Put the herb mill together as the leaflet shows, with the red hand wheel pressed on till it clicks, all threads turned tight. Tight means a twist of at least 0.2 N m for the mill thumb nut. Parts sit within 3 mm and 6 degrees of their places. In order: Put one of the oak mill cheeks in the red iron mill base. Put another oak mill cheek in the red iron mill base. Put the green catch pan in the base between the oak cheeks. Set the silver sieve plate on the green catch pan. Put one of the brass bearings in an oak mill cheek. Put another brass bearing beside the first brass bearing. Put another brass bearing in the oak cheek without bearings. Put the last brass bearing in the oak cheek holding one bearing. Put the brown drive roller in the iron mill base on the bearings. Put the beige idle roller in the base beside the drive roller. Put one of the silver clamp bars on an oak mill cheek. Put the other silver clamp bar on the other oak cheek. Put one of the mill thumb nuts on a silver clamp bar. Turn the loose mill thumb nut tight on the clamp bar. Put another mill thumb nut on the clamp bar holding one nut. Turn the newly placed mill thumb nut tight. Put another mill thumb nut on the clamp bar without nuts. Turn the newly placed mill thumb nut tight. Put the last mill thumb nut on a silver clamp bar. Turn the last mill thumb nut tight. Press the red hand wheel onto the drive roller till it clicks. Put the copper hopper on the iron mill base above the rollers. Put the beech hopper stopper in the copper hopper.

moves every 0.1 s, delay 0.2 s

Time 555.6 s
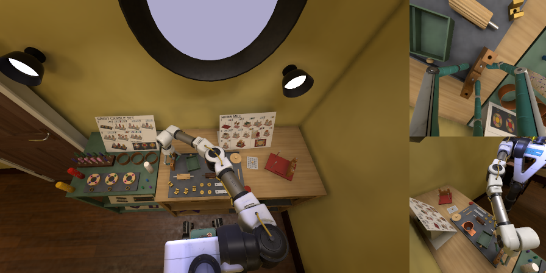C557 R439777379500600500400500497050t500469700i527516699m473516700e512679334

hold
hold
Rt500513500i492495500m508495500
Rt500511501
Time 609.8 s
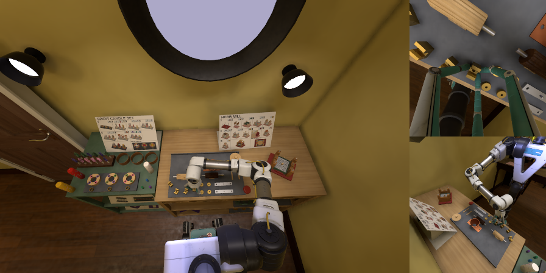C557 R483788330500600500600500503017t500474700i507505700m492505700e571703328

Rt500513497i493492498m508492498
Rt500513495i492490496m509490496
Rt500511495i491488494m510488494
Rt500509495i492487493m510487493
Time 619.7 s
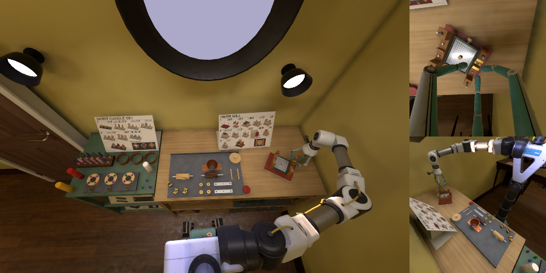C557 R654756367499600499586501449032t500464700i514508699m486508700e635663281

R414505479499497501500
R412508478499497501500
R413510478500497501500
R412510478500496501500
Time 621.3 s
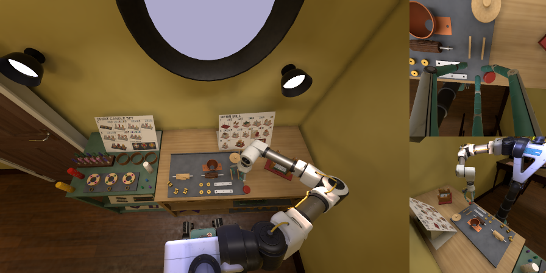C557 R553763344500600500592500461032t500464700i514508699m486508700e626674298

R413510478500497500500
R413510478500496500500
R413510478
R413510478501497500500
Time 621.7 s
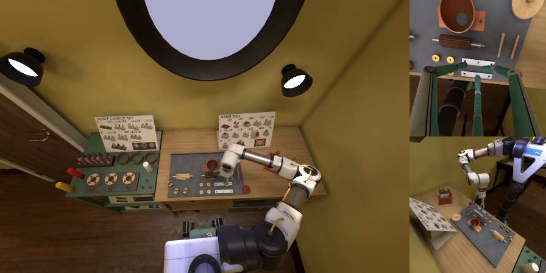C557 R526766338500600499593500464032t500464700i514508699m486508700e610683314

R414510479501497500500
R418509480501497500500
R423508481501497500500
R431508482
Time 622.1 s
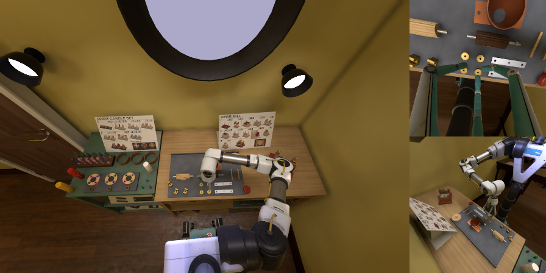C557 R500770332500600500595500468032t500464700i514508699m486508700e588692326

R439508484500498501500
R450510487
R461512490
R474515493
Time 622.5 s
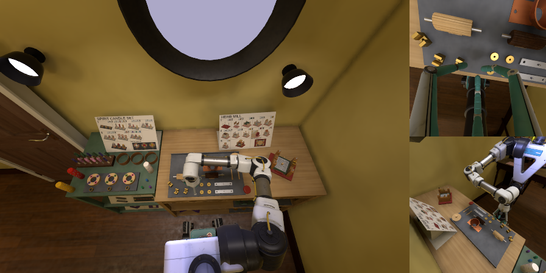C557 R479773326501600500595499470032t500464700i514508699m486508700e567698331

R485515495
R493512497
hold
hold
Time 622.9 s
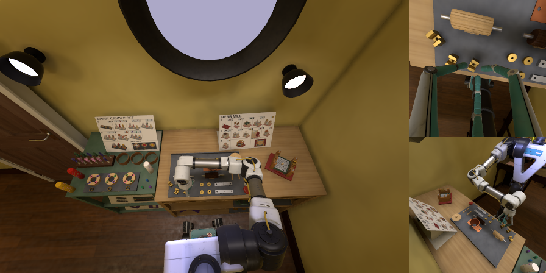C557 R469777324500600499596500471032t500464700i514508699m486508700e558701331

hold
hold
hold
hold
R500500499
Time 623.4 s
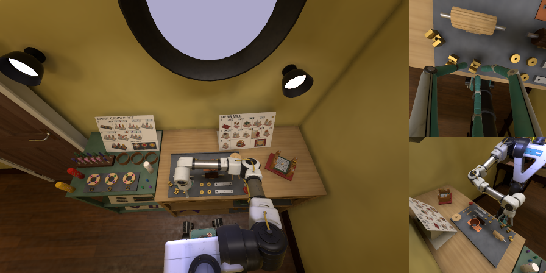C557 R469779324500600500596500471032t500464700i514508699m486508700e557702331

R500500500
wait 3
R500506499
R500513499501499499500
R500519498
R500520498
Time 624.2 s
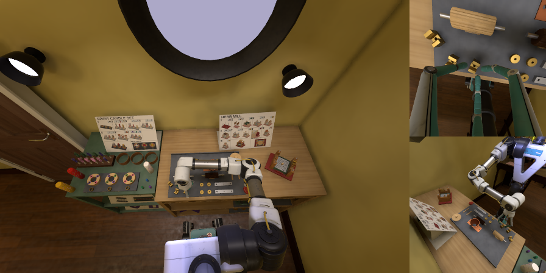C557 R469779324499600500596500471032t500464700i514508699m486508700e558702331

R499518499
R499514499
R499509499
hold
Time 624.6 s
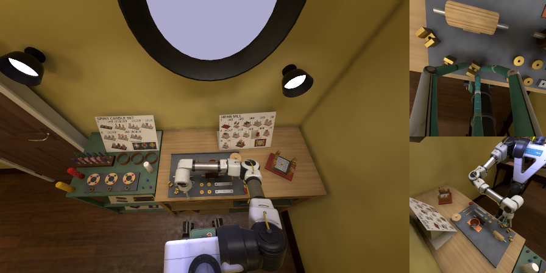C557 R469785324500600500596500471032t500464700i514508699m486508700e557704330

hold
hold
hold
Rt500511500i492495500m508495500
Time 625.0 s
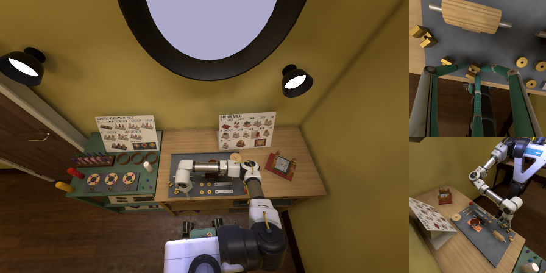C557 R469788324500600500596500472032t500464700i514508699m486508700e557705329

hold
Rt500509500i493496500
Rt500506500i496498500m504498500
Rt500509499i495497500m505497499
Rt500511498i494496499m506496498
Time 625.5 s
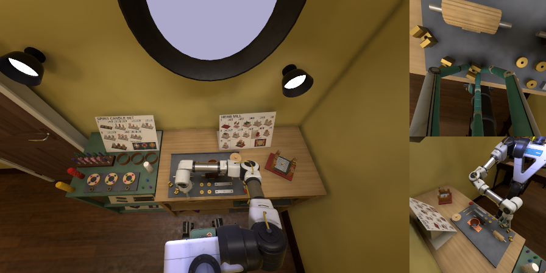C557 R469788324500600500596500472017t500472700i507505700m493505700e557705329

Rt500513497i494494498m506494497
Rt500513496i495492496m506492496
Rt500514495i495490495m506490495
Ri497489495m505489494
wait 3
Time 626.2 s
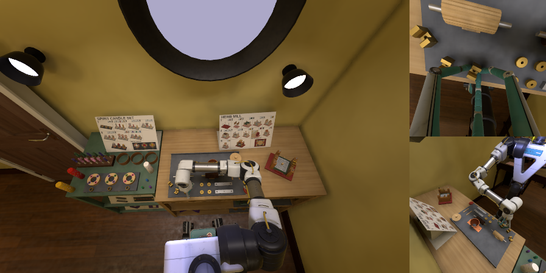C557 R469788324500600500596500472014t500475699i506505699m495505699e557705329

R500490499
R502481499
R511472501
R524469503500501500500
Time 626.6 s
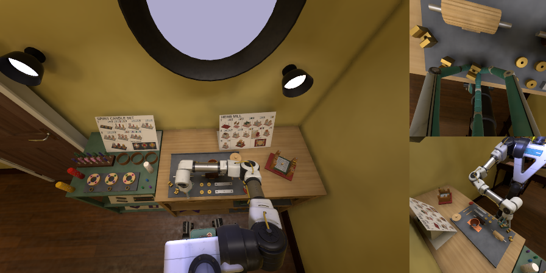C557 R469788324500600500596500472014t500474699i506504699m495504698e557705329

R544473507
R560478511500502500500
R574483513500502500500
R581485514500503500500
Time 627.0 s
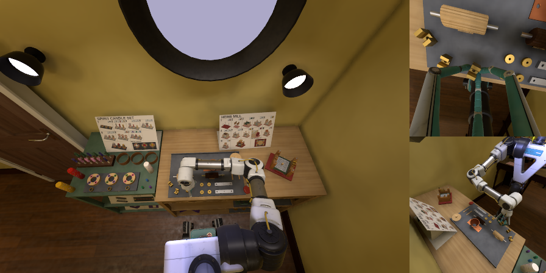C557 R474781325500600501596500471014t500474699i506504699m495504698e564701330

R584486514500503500500
R585486515500504500500
R585486515500504500500
R585486515500504500500
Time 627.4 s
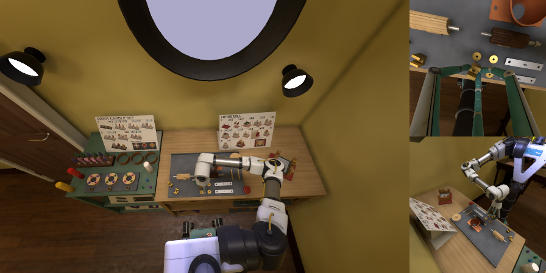C557 R499775330500600501595501468014t500474699i506504699m495504698e587694326

R585486514500504500500
R585485515e565462449
R585485515501503499500
R585485515501504499500
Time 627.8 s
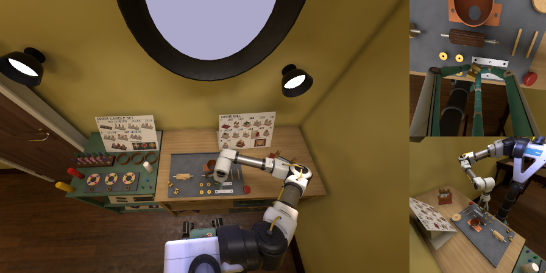C557 R521772334499600501594501465014t500474699i506504699m495504698e610685313

R585486514
R585485515500504500500
R586486515500504500500
R585485515500504500500
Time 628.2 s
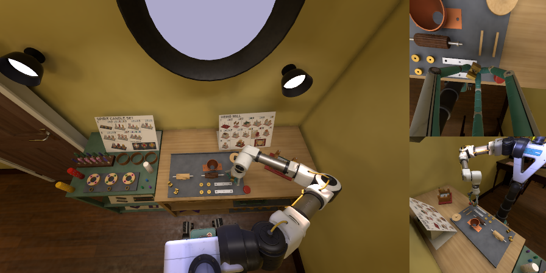C557 R547768339499600502592501462013t500474699i506504699m495504698e626674297

R586485515501504500500
R586485515501504500500
R586485515501504500500
R586486515501504500500
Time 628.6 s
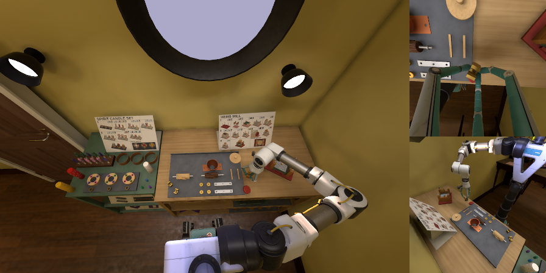C557 R577763345499600501591501458013t500474699i506504699m495504698e635666281

R585485515
R585485515501503500500
R585485515501503500500
R585485514501504500500
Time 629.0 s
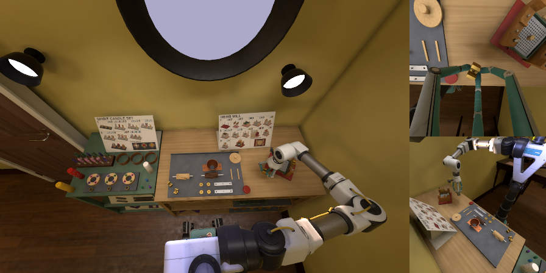C557 R603760350499600502589502454013t500474699i506504699m495504698e639660271

R581486514501504500500
R576487512
R567491511501502499500
R558496510501502499500
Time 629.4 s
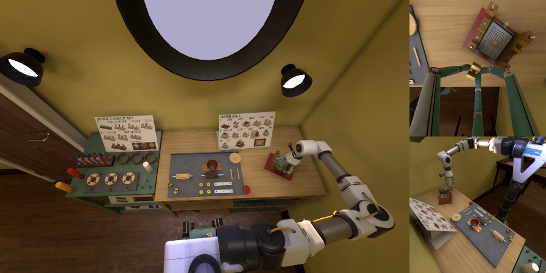C557 R629756355498600502587503451013t500474699i506504699m495504698e639658267

R545506507
R531515505
R518520502e497506513
R508519500e497505512
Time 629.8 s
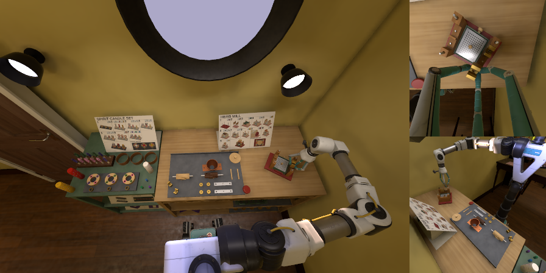C557 R649755358498600503586503449013t500474699i506504699m495504698e639659270

R502512500e498503509
Re498504505
hold
hold
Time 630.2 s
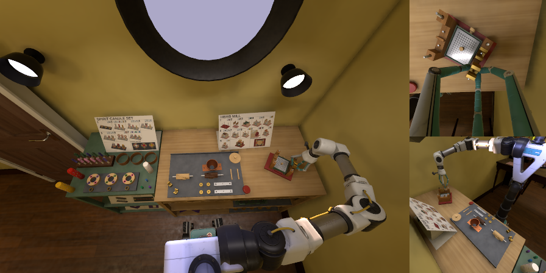C557 R653761359498600503586503449013t500474699i506504699m495504698e638660272

hold
hold
hold
R499499499501501500500
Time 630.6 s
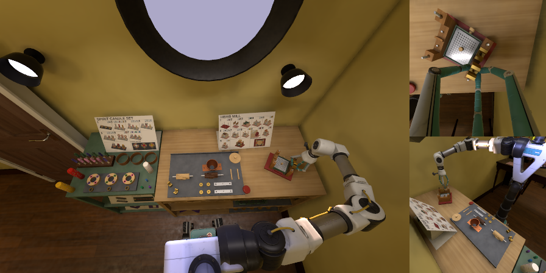C557 R653762359499600503586503449013t500474699i506504699m495504698e638661272

R499501499
R499503499502501501500
R498505499
R498506499
R498506498500500500500
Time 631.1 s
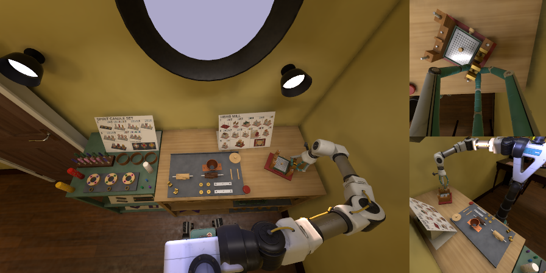C557 R653762359498600504585503448013t500474699i506504699m495504698e638661272

R498505497
R498505497
R498505497
R498506498
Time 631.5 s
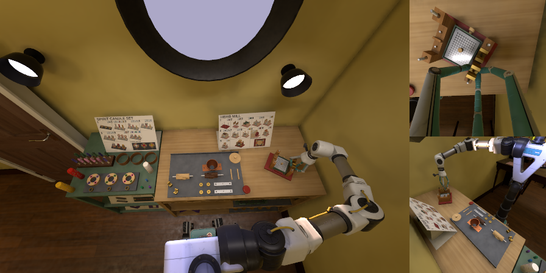C557 R653765359498600505585504448013t500474699i506504699m495504698e638661272

R498506498
R498506498
R499506498
R499506499
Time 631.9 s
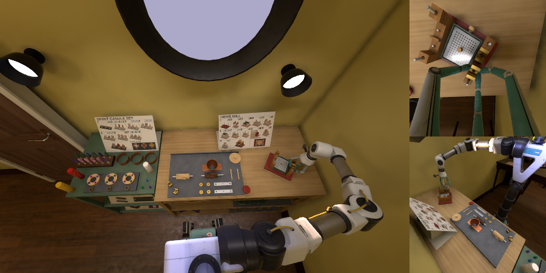C557 R653768359498600504585504448013t500474699i506504699m495504698e637662273

R499506499
R498505500
R498503499
hold
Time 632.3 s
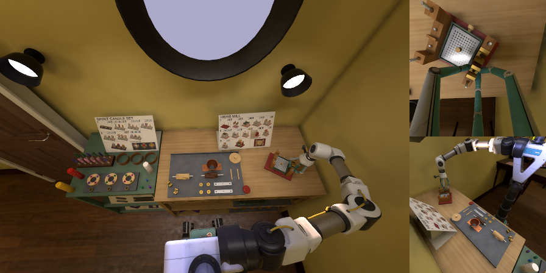C557 R653770359498600504585504448013t500474699i506504699m495504698e637663274

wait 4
R498497499
hold
hold
Rt500485500i509505500m489506500
Ri510506499m491505498
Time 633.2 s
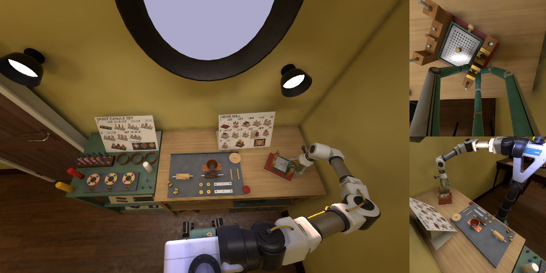C557 R653771359498600504585504448013t500474699i506504699m495504698e637663274

Rt500484500i510506499m492505498
Rt500495500i505503500m495503500
Rt500503500i499500501m499500502
Rt500506500i497498501m501499503
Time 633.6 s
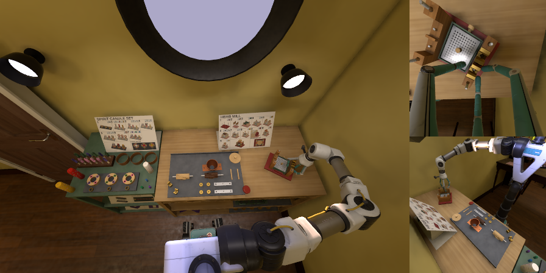C557 R653771359498600505585504448036t500460699i515509698m487509696e637663274

Ri497498501
hold
hold
hold
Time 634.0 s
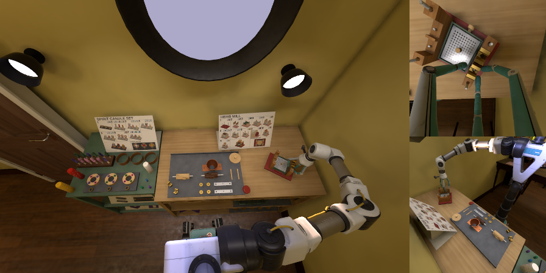C557 R653771359498600505585504448032t500464699i513508699m487508699e637663274

R499489498
R498479497
R496465496
R489456495
R471458492
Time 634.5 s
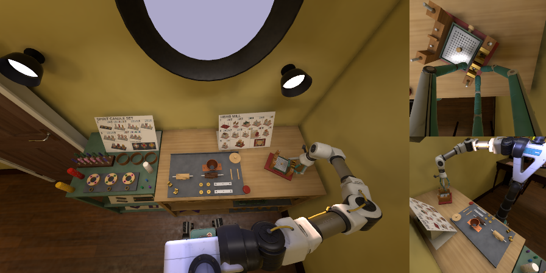C557 R653768359498600505585504448032t500464699i513508699m487508699e637663273

R450467489500499500500
R431482486499498500500
R419494484499497500500
R413502484499497500500
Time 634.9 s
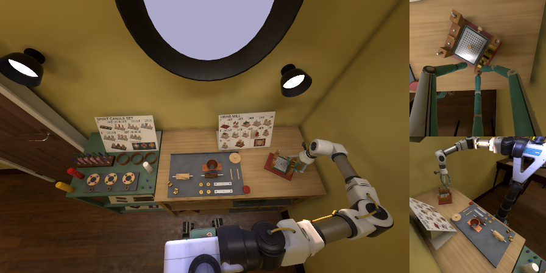C557 R644757357498600505585504448032t500464699i513508699m487508699e639658268

R410506484499497500500
R409507484499497500500
R409507483499496500500
R410507483
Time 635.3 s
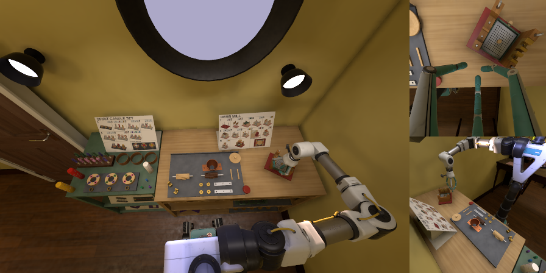C557 R618757353499600504587503451032t500464699i513508699m487508699e639657266

R410507483499496500500e492514528
R410508483e489516534
R410508484499496500500
R410507484
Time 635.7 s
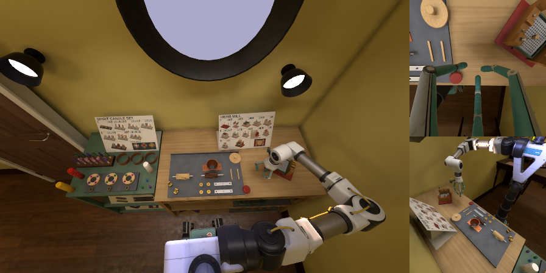C557 R591760348499600503589502454032t500464699i513508699m487508699e638661273

R410507483499496500500
R410507483
R410508483499497500500
R410508483500497500500e458528556
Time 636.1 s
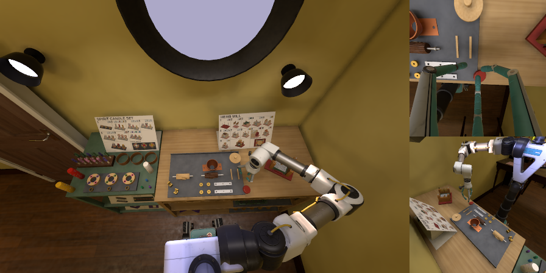C557 R564762343499600502590502457032t500464699i513508699m487508699e633667286

R410508483500496500500e452529556
R410507484500496500500
R410507483
R410508483499497500500
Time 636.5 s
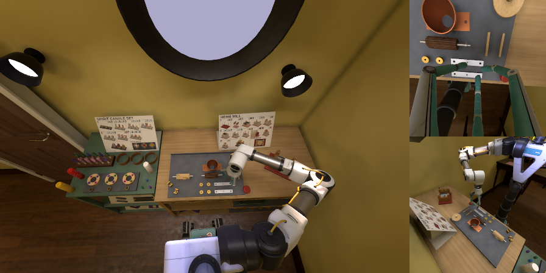C557 R537765339499600502592501460032t500464699i513508699m487508699e621677304

R410508483499497500500
R410508483500496500500
R410507483500496500500
R410507484500496500500
